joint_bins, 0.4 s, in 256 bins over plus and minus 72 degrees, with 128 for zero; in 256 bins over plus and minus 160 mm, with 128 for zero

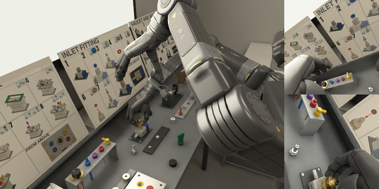R joints 119 33 -106 99 -98 57 -133, 556 -71 69, -1 0 -100, 91 42 -1, 23, tips 15 28 124, 24 65 126, 7 67 126, -10 40 62, -21 40 56. L joints 140 20 -85 75 94 -98 56, 500 66 350, 0 0 -100, -100 0 0, 96, tips 15 12 123, 21 -106 124, 4 -106 125, -13 -107 122, -28 -104 102. Torso joints 218. Base. Camera 340 647 638, 23 -83 -51, -97 -23 -6

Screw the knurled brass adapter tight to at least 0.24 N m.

131 105 124 119 122 174 212 22 128 128 128 127 126 127 127 126 127 128 128 126 128 128 125 128 128 128 128 128 128 128 255 128 128 128 128 128 128 128 128 128 128 128 128 128 128 128 129 128 128 128
